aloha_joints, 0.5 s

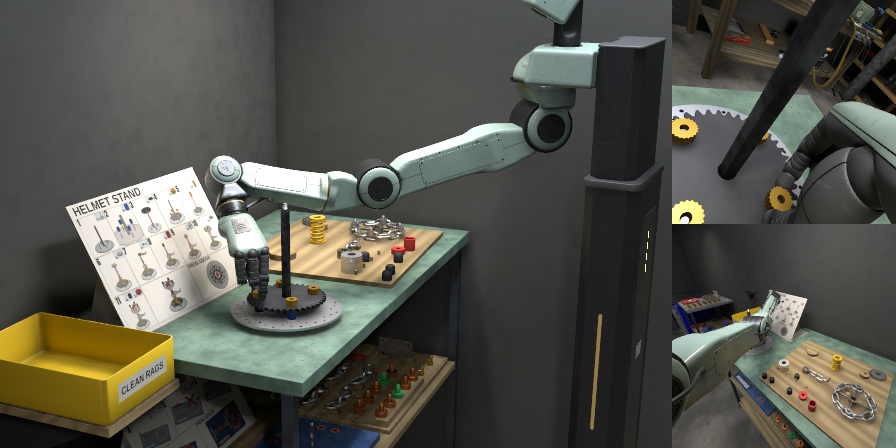R joints -41 67 35 41 -108 -84, 503 542 65, -9 -4 -100, -75 66 4, 9, tips 19 36 148, 21 77 149, 8 52 86, -13 49 77. Torso joints 507. Camera -607 2163 763, 48 -84 -27, -87 -49 0
[-0.724, 1.176, 0.612, 0.710, -1.885, -1.470, 0.08, 0.019, 0.036, 0.148, 0.021, 0.077, 0.149, 0.008, 0.052, 0.086, -0.013, 0.049, 0.077, 0.507]

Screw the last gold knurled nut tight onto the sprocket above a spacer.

[-0.709, 1.026, 0.930, 0.725, -1.859, -1.169, 0.00, 0.022, 0.061, 0.140, 0.024, 0.056, 0.142, 0.008, 0.052, 0.080, -0.013, 0.049, 0.072, 0.507]
